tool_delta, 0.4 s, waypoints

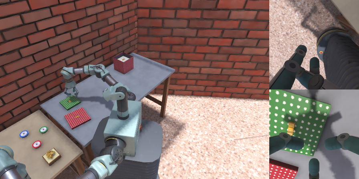R -564 1039 1183, 0 100 0, 85 0 53, 36, tips 0 -26 133, 23 13 132, -23 13 133. L -515 850 333, 0 100 0, -56 0 83, 32, tips 0 -34 130, 16 -14 157, -15 -7 155. Base. Camera 1936, 0 64 77, 100 1 0

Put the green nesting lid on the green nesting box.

R488460519500500472501t500500500i500500500m500500500 L500500500500500500501t500500500i500500500m500500500 B500500500
